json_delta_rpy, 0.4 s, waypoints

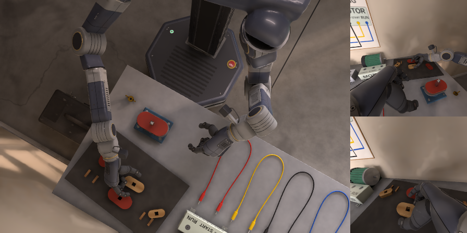R 654 82 48, 1 72 -70, 100 -1 0, 42, tips 15 7 125, 15 85 125, 6 43 74, -10 40 66, -21 39 59. L 405 194 191, 1 -59 -81, -100 -2 0, 37, tips 15 -11 125, 15 -83 126, 6 -44 74, -10 -40 66, -21 -40 59. Base. Camera 495 170 1440, -9 -5 -99, -49 87 0

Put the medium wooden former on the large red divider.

{"right": {"position": {"x": -0.2, "y": -0.3, "z": -15.1}, "grip": 0.35, "thumb": {"thumb_x": 0.0, "thumb_y": 4.4, "thumb_z": 0.0}, "index": {"index_x": 0.0, "index_y": -7.7, "index_z": 0.0}, "middle": {"middle_x": 0.0, "middle_y": -0.2, "middle_z": -0.1}, "ring": {"ring_x": 0.0, "ring_y": 0.1, "ring_z": -0.1}, "little": {"little_x": -0.3, "little_y": 0.6, "little_z": -0.7}}, "left": {"position": {"x": 0.2, "y": -0.1, "z": 0.0}, "rotation": {"roll": 0.1, "pitch": 0.0, "yaw": 0.0}, "thumb": {"thumb_x": -0.7, "thumb_y": 0.2, "thumb_z": 0.0}, "index": {"index_x": 0.4, "index_y": 0.2, "index_z": 0.0}, "middle": {"middle_x": 0.0, "middle_y": -0.1, "middle_z": -0.1}, "ring": {"ring_x": -0.1, "ring_y": -0.1, "ring_z": -0.1}, "little": {"little_x": -0.1, "little_y": 0.0, "little_z": -0.3}}, "base": {"forward": -0.2, "left": 0.1, "turn_left": 0.0}}
